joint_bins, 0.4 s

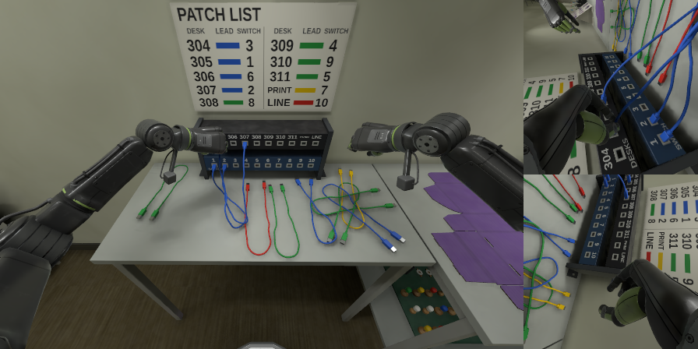R joints 62 60 -48 104 63 -57 -39, 592 -304 1011, 62 -33 -71, 47 88 0, 15, tips 15 25 125, 15 67 126, 6 43 74, -10 40 66, -22 39 60. L joints 63 39 -51 89 75 -50 -71, 645 139 981, 77 -2 -64, 1 100 -1, 0, tips 16 -39 124, 16 -54 125, 6 -44 65, -9 -40 58, -21 -39 53. Torso joints 373. Base. Head 0 42. Camera 106 -1 1350, 75 0 -67, 0 -100 0

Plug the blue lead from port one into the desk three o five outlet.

128 127 128 127 128 128 127 40 128 128 128 128 128 128 128 128 128 128 128 128 128 128 128 130 123 128 117 131 128 121 0 128 128 128 128 128 128 128 127 127 128 127 127 128 127 127 128 128 128 128 128 128
